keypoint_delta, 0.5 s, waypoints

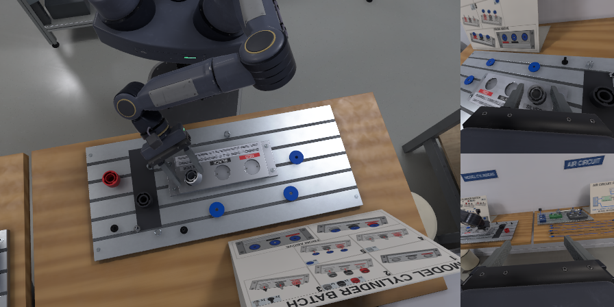R -647 602 587, 21 30 -93, -98 2 -22, 110. L -73 819 221, 52 62 -59, -85 30 -43, 55. Base. Camera 876, 4 95 32, 100 -4 0

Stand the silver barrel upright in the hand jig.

R500500500500500500500500500 L505514501500498498500498498
